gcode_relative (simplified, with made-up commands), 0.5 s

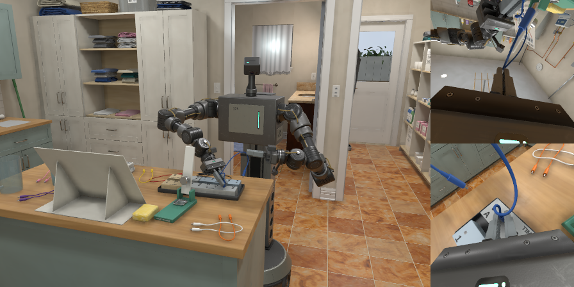R 619 79 66, 31 71 -64, 92 -38 2, 10. L 563 180 208, 38 -91 14, 92 38 0, 2. Base. Camera 1962 682 631, -87 -42 -25, -43 90 0

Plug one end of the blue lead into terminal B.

T1 G91 G1 X1.0 Y0.0 Z4.9 A0.0 B0.0 C0.0 S0.0
T2 G91 G1 X0.0 Y0.0 Z0.0 A0.0 B0.0 C0.0 S3.7
